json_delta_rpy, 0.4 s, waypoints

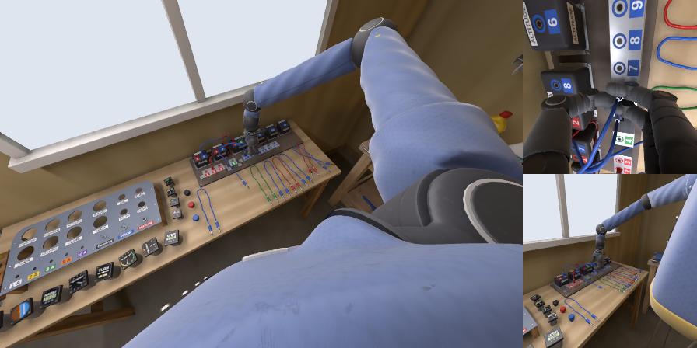R 785 -251 69, 21 0 -98, -98 1 -21, 0, tips 0 -4 152, 15 2 156, -15 1 156. Base. Head -24 57. Camera 120 -34 861, 50 -22 -84, -40 -92 0

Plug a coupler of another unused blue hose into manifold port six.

{"arm": {"position": {"x": -2.6, "y": -1.0, "z": -4.0}, "rotation": {"roll": 0.2, "pitch": 0.0, "yaw": 0.5}, "thumb": {"thumb_x": 0.0, "thumb_y": 1.0, "thumb_z": 0.0}, "index": {"index_x": 0.0, "index_y": 0.0, "index_z": -1.0}, "middle": {"middle_x": 0.0, "middle_y": 2.0, "middle_z": -0.1}}, "head": {"pan": 0.1, "tilt": 0.0}}
